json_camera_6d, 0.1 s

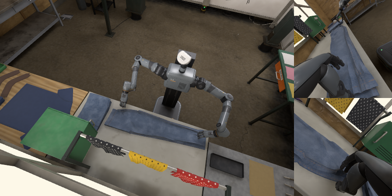R -236 70 1569, -10 67 74, -24 70 -67, 37, tips 17 20 123, 26 73 124, 6 74 124, -15 73 121. L 562 374 1454, -8 51 86, 99 10 3, 83, tips 17 3 124, 28 -96 125, 6 -96 125, -17 -96 121. Base. Camera 2290, 5 -51 -86
{"right": {"position": [-0.236, 0.070, 1.569], "rotation": [0.965, 0.248, -0.090, -0.243, 0.701, -0.671], "gripper": 0.037, "thumb": [0.017, 0.020, 0.123], "index": [0.026, 0.073, 0.124], "middle": [0.006, 0.074, 0.124], "ring": [-0.015, 0.073, 0.121]}, "left": {"position": [0.562, 0.374, 1.454], "rotation": [0.068, -0.855, 0.514, 0.995, 0.099, 0.033], "gripper": 0.083, "thumb": [0.017, 0.003, 0.124], "index": [0.028, -0.096, 0.125], "middle": [0.006, -0.096, 0.125], "ring": [-0.017, -0.096, 0.121]}, "base": [0.000, 0.000, 0.000]}

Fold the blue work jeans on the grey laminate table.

{"right": {"position": [-0.236, 0.070, 1.569], "rotation": [0.965, 0.248, -0.090, -0.243, 0.701, -0.671], "gripper": 0.037, "thumb": [0.017, 0.020, 0.123], "index": [0.026, 0.074, 0.124], "middle": [0.006, 0.074, 0.124], "ring": [-0.015, 0.073, 0.121]}, "left": {"position": [0.560, 0.382, 1.458], "rotation": [0.206, -0.835, 0.511, 0.977, 0.207, -0.056], "gripper": 0.083, "thumb": [0.017, 0.003, 0.124], "index": [0.029, -0.096, 0.125], "middle": [0.006, -0.097, 0.125], "ring": [-0.017, -0.096, 0.121]}, "base": [0.000, 0.000, 0.000]}
